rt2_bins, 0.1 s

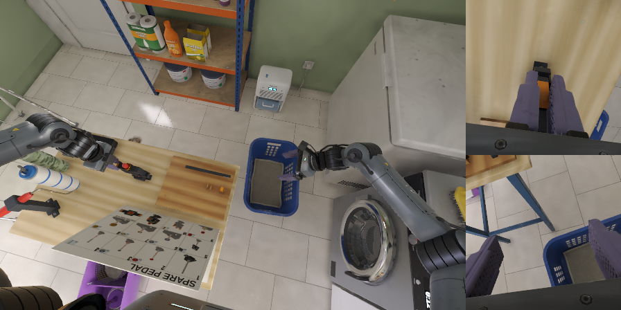R 499 -137 95, -3 65 -76, 99 -8 -11, 94. L 342 523 116, 1 0 -100, 100 0 1, 15. Base. Camera 215 13 844, 35 8 -93, 23 -97 0

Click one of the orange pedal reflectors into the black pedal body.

0 128 128 128 128 128 128 0 128 128 124 129 129 128 236 128 128 128
